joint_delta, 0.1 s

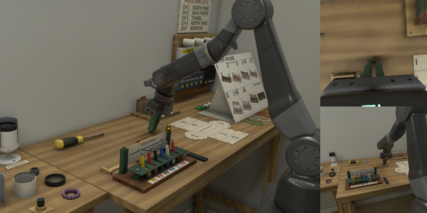R joints 6 38 86 -3 40 9, 610 -132 24, 27 -6 -96, -22 -97 0, 11. Torso joints 376. Base. Camera 104 1080 486, 36 -89 -28, -92 -39 8

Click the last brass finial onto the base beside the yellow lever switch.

R500478494504528492489 B500500500
